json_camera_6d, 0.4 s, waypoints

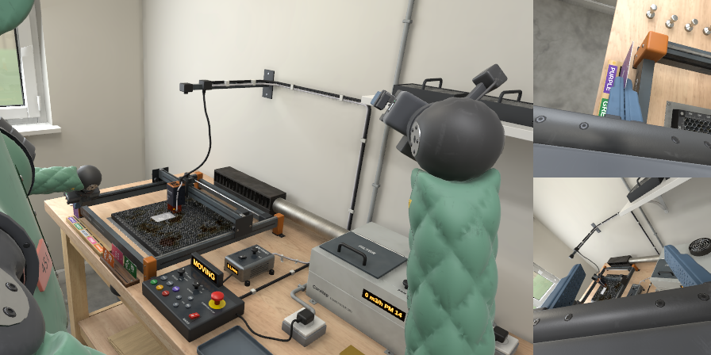R 223 -89 625, 12 -24 96, 86 50 2, 110. L -728 107 1563, -51 51 69, 73 -18 66, 0. Base. Camera 790, 8 -93 -35
{"right": {"position": [0.223, -0.089, 0.625], "rotation": [0.488, -0.831, -0.268, 0.864, 0.503, 0.016], "gripper": 0.110}, "left": {"position": [-0.728, 0.107, 1.563], "rotation": [-0.465, -0.840, 0.281, 0.726, -0.180, 0.663], "gripper": 0.000}, "base": [0.000, 0.000, 0.000]}

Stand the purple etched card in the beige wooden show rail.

{"right": {"position": [0.222, -0.090, 0.626], "rotation": [0.488, -0.830, -0.269, 0.864, 0.503, 0.017], "gripper": 0.110}, "left": {"position": [-0.727, 0.107, 1.562], "rotation": [-0.466, -0.837, 0.286, 0.726, -0.177, 0.665], "gripper": 0.000}, "base": [0.000, 0.000, 0.000]}
